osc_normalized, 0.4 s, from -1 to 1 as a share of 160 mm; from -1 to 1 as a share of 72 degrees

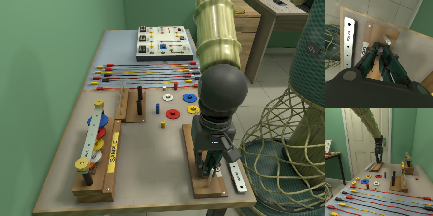R 654 286 44, 0 2 -100, 99 -13 0, 14. Camera 817 577 499, -14 -75 -65, -98 18 1

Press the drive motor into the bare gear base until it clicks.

[0.000, -0.001, -0.033, -0.003, -0.001, 0.001, 0.99]
